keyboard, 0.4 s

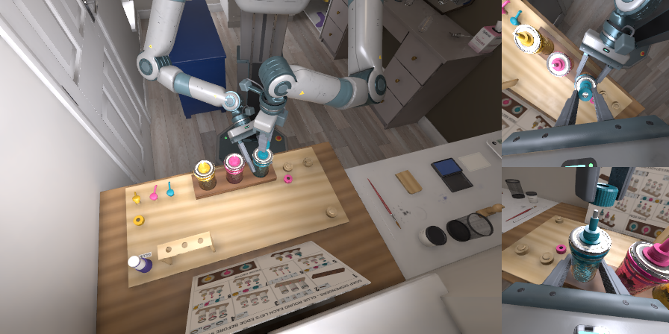R 80 748 436, 43 53 -73, -86 0 -51, 64. L 79 604 435, 0 100 0, 41 0 91, 33. Base. Camera 1656, 5 87 49, 100 -5 0

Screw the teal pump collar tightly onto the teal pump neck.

R> x10 L> d1 f1 x10
